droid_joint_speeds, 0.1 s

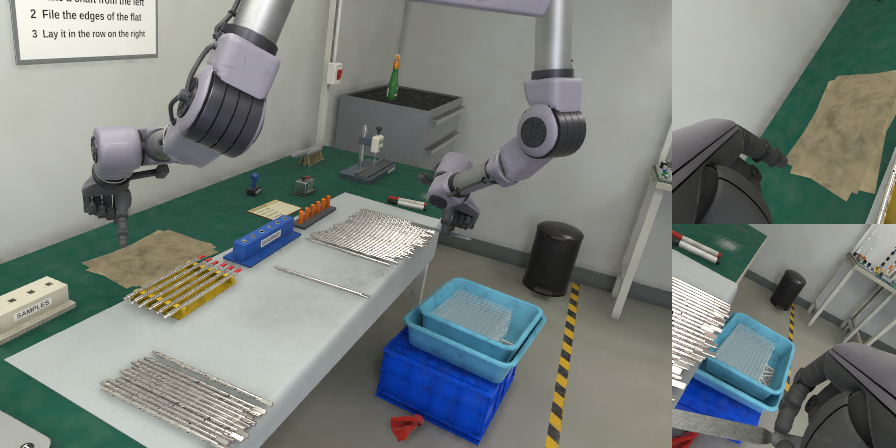R joints -22 2 78 -43 -49 101, 261 -363 113, 6 5 -100, 32 -95 -3, 0, tips 14 36 109, 21 54 110, 5 45 63, -12 43 56, -28 40 51. L joints -16 25 88 26 -35 -1, 367 432 175, 0 0 -100, -100 0 0, 72, tips 15 12 123, 26 -105 125, 5 -43 74, -11 -40 67, -27 -38 60. Torso joints 739. Base. Camera -697 616 646, 78 -51 -38, -51 -86 11

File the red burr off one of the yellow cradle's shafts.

[0.01, 0.01, 0.00, 0.01, 0.00, -0.01, 1.00, 0.000, 0.000, 0.000, 0.000, 0.000, 0.000, 0.000, 0.000, 0.000, 0.000, 0.000, 0.000, 0.000, 0.000, 0.000, 0.02, -0.01, -0.01, 0.00, -0.01, -0.01, 0.26, 0.000, 0.000, 0.000, 0.000, 0.000, 0.000, 0.000, 0.000, 0.000, 0.000, 0.000, 0.000, 0.000, 0.000, 0.000, 0.000, 0.108, -0.042, -0.43]
